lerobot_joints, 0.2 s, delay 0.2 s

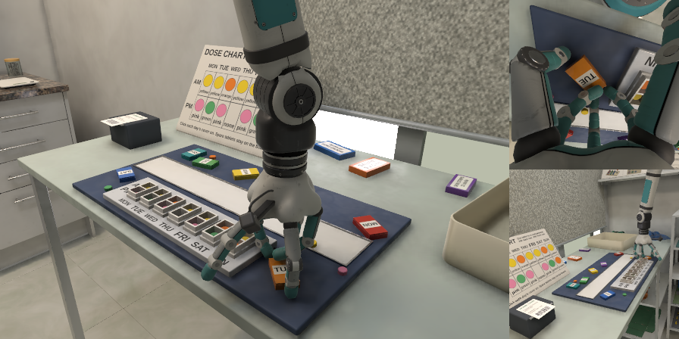R joints 19 53 111 4 15 -79, 493 -140 31, 1 2 -100, 56 83 2, 62, tips 0 -65 146, 111 -36 130, 15 20 146, -16 22 147, 6 2 134. Torso joints 896. Base. Camera 151 -469 383, 61 69 -40, 75 -66 -1
{"j1.pos": 18.7, "j2.pos": 53.3, "j3.pos": 111.1, "j4.pos": 4.2, "j5.pos": 15.4, "j6.pos": -78.8, "grip.pos": 39, "thumb_x.pos": 0.0, "thumb_y.pos": -65.3, "thumb_z.pos": 146.2, "index_x.pos": 110.7, "index_y.pos": -36.1, "index_z.pos": 129.8, "middle_x.pos": 14.8, "middle_y.pos": 20.5, "middle_z.pos": 145.9, "ring_x.pos": -15.6, "ring_y.pos": 21.7, "ring_z.pos": 146.5, "little_x.pos": 6.1, "little_y.pos": 2.0, "little_z.pos": 133.7, "t1.pos": 895.6, "forward.pos": 0.0, "left.pos": 0.0, "turn_left.pos": 0.0}

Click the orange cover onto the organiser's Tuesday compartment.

{"j1.pos": 18.6, "j2.pos": 53.3, "j3.pos": 111.1, "j4.pos": 4.1, "j5.pos": 15.3, "j6.pos": -78.7, "grip.pos": 23, "thumb_x.pos": 0.0, "thumb_y.pos": -51.3, "thumb_z.pos": 146.2, "index_x.pos": 111.4, "index_y.pos": -36.4, "index_z.pos": 129.1, "middle_x.pos": 10.9, "middle_y.pos": 14.6, "middle_z.pos": 146.7, "ring_x.pos": -13.6, "ring_y.pos": 17.7, "ring_z.pos": 146.5, "little_x.pos": 6.4, "little_y.pos": 1.6, "little_z.pos": 133.5, "t1.pos": 895.6, "forward.pos": -0.2, "left.pos": -0.2, "turn_left.pos": 0.0}
